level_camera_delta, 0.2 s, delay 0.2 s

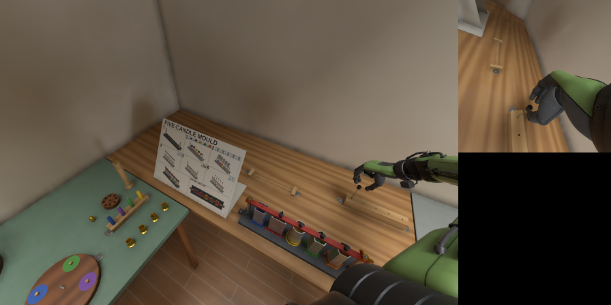R 520 588 440, 0 100 0, -43 0 90, 25, tips 15 27 124, 24 66 125, 7 67 125, -10 40 66. Base. Camera 1511, 0 69 72, 100 0 0

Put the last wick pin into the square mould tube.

R501517501500500500501t500500500i500500500m500500500r500500499 B500500500
